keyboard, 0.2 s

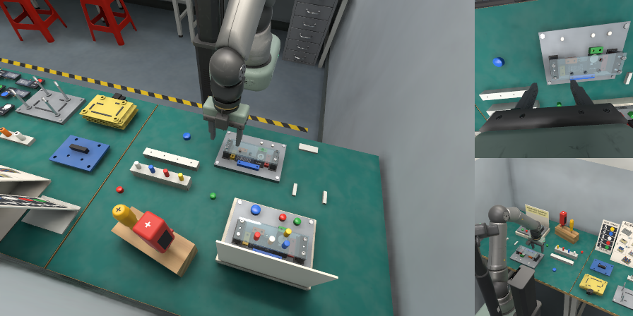R -13 516 417, -2 100 -6, 96 0 -29, 66. Base. Camera 1440, 3 83 56, 100 -4 0

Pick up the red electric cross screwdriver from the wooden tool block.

> a18 r19 s45 k5 e2 j2 z4
